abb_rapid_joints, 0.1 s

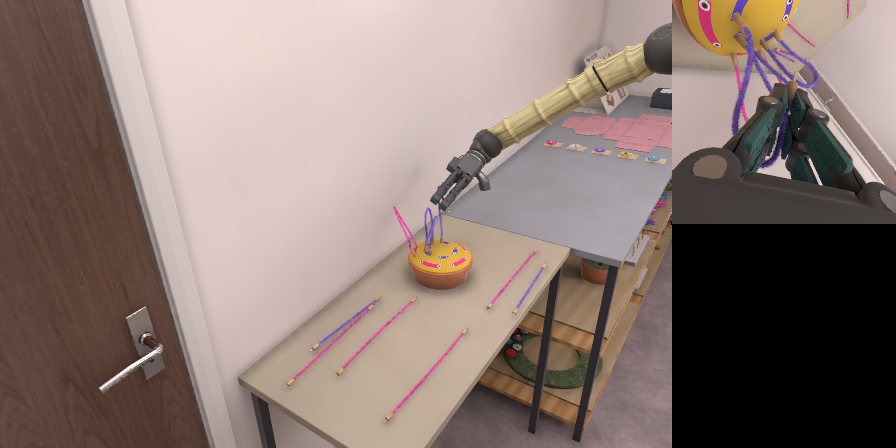R joints 105 47 39 76 14 -52 -57, 868 -303 205, 18 87 -45, -44 49 76, 6. Torso joints 744. Base. Camera 282 865 847, 56 -68 -48, -79 -61 -8
MoveAbsJ [104.6,47.4,38.8,76.5,14.0,-52.0,-57.3], vmax, fine, tool0;
g_MoveTo 6.3;
Set_torso [744.2];
Set_base [0.0,0.0,0.0];

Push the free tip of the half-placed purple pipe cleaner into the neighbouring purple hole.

MoveAbsJ [103.9,50.0,41.4,78.4,8.6,-50.6,-71.6], vmax, fine, tool0;
g_MoveTo 0.2;
